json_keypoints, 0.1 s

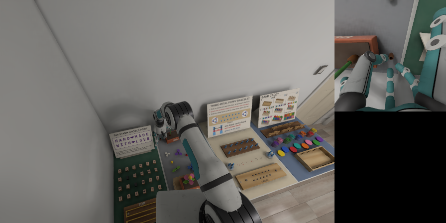R 657 205 51, -1 -1 -100, 59 81 -1, 27, tips 0 -21 146, 112 -37 129, 13 17 146, -13 17 146, -113 -37 129. Base. Camera 24 185 1009, 69 -4 -73, -5 -100 0
{"arm": {"points": [657.8, 206.1, 170.7, 642.9, 186.6, 50.9, 670.5, 224.3, 50.5], "thumb": [0.0, -21.0, 146.2], "index": [112.5, -36.5, 129.3], "middle": [12.5, 17.4, 146.3], "ring": [-12.8, 17.4, 146.4], "little": [-112.6, -36.8, 129.2]}, "base": [0.0, 0.0, 0.000]}

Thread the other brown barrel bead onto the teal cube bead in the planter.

{"arm": {"points": [656.9, 206.4, 165.9, 643.2, 187.0, 46.0, 670.4, 224.9, 45.8], "thumb": [0.0, -20.3, 146.3], "index": [112.3, -37.0, 129.5], "middle": [12.1, 16.8, 146.3], "ring": [-13.3, 17.0, 146.4], "little": [-112.3, -36.9, 129.9]}}
